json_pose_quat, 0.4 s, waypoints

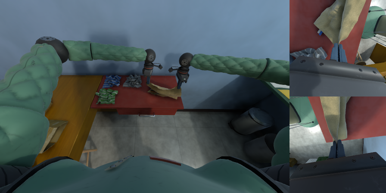R 657 -264 888, -18 0 -98, 98 -1 -18, 2. L 711 -31 886, -17 1 -99, -96 23 17, 2. Base. Head 0 52. Camera 140 -3 1433, 61 0 -79, 0 -100 0
{"right": {"position": [0.657, -0.264, 0.888], "rotation": [0.063, -0.708, -0.701, 0.062], "gripper": 0.002}, "left": {"position": [0.711, -0.031, 0.886], "rotation": [0.066, 0.618, -0.782, -0.055], "gripper": 0.002}, "base": [0.000, 0.000, 0.000], "head": [-0.001, 0.900]}

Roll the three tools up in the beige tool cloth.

{"right": {"position": [0.700, -0.267, 0.895], "rotation": [0.062, -0.708, -0.701, 0.062], "gripper": 0.005}, "left": {"position": [0.749, -0.032, 0.893], "rotation": [0.065, 0.639, -0.765, -0.055], "gripper": 0.000}, "head": [0.001, 0.899]}
